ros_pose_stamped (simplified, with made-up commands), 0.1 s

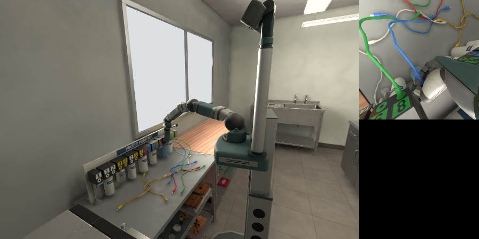R 672 -359 173, 27 -65 -71, -8 72 -69, 0, tips 21 38 105, 20 60 106, 7 45 63. Base. Camera -2 1002 768, 36 -90 -25, -93 -37 -4
pose: {position: {x: 0.6722, y: -0.3590, z: 0.1729}, orientation: {x: -0.087, y: 0.920, z: -0.365, w: 0.113}}
gripper: {position: 0.0000}
thumb: {thumb_x: 0.0213, thumb_y: 0.0378, thumb_z: 0.1048}
index: {index_x: 0.0195, index_y: 0.0598, index_z: 0.1065}
middle: {middle_x: 0.0068, middle_y: 0.0449, middle_z: 0.0631}
base: {forward: 0.0000, left: 0.0000, turn_left: 0.000}

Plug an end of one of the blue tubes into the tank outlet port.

pose: {position: {x: 0.6679, y: -0.3581, z: 0.1717}, orientation: {x: -0.086, y: 0.921, z: -0.364, w: 0.111}}
thumb: {thumb_x: 0.0205, thumb_y: 0.0549, thumb_z: 0.0939}
index: {index_x: 0.0217, index_y: 0.0411, index_z: 0.0961}
middle: {middle_x: 0.0068, middle_y: 0.0447, middle_z: 0.0632}
